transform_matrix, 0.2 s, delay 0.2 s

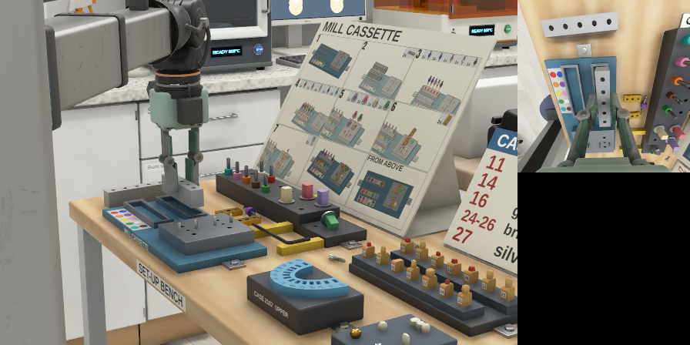R 584 -539 59, 0 -1 -100, -1 -100 1, 20. Camera -529 -24 390, 84 -49 -25, -50 -86 -1
matrix: 1.000 -0.013 0.003 0.584 -0.013 -1.000 -0.009 -0.539 0.003 0.009 -1.000 0.059; gripper: 0.020

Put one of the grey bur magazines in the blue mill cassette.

matrix: 1.000 -0.005 -0.005 0.581 -0.005 -1.000 -0.001 -0.535 -0.005 0.001 -1.000 0.055; gripper: 0.013
